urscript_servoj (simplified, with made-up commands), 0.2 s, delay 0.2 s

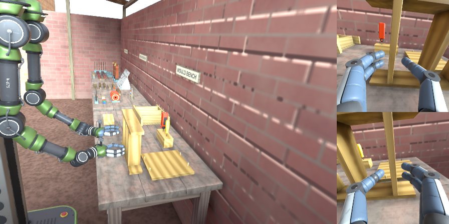R joints -7 -14 69 134 -45 -53, 514 -133 133, 100 -4 0, -4 -100 0, 37, tips 0 -28 146, 12 27 147, -12 27 147. L joints -5 -12 68 127 -49 -49, 523 121 134, 100 -4 1, -4 -100 0, 37, tips 0 28 145, 12 -26 147, -12 -27 147. Torso joints 749. Base. Camera 335 -1245 745, 36 88 -31, 93 -35 8
right: servoj([-0.1214, -0.2366, 1.2064, 2.3303, -0.7850, -0.9324])
right: rq_move(179)
right: set_thumb([0.000, -0.028, 0.146])
right: set_index([0.012, 0.027, 0.147])
right: set_middle([-0.012, 0.027, 0.147])
left: servoj([-0.0926, -0.2052, 1.1806, 2.2206, -0.8513, -0.8528])
left: rq_move(179)
left: set_thumb([0.000, 0.028, 0.145])
left: set_index([0.012, -0.026, 0.147])
left: set_middle([-0.012, -0.027, 0.147])
set_torso([0.749])
set_base([0.000, 0.000, 0.0000])

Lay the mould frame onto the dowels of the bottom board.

right: servoj([-0.1069, -0.1923, 1.1703, 2.3027, -0.7902, -0.9076])
right: rq_move(194)
right: set_thumb([0.000, -0.021, 0.144])
right: set_index([0.012, 0.021, 0.145])
right: set_middle([-0.012, 0.021, 0.145])
left: servoj([-0.0878, -0.1577, 1.1360, 2.2092, -0.8487, -0.8414])
left: rq_move(195)
left: set_thumb([0.000, 0.020, 0.143])
left: set_index([0.012, -0.020, 0.145])
left: set_middle([-0.012, -0.021, 0.145])
set_base([0.000, 0.000, -0.0001])
